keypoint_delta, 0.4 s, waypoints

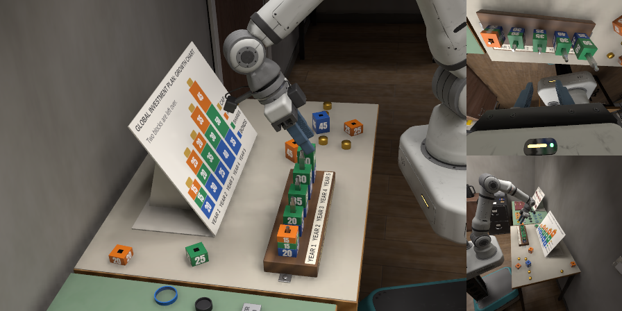R 91 656 1060, 50 87 -4, 8 1 100, 46. Base. Camera 861, -5 54 84, 100 8 0

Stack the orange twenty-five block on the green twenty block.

R560520627513499525486498525 B500500500
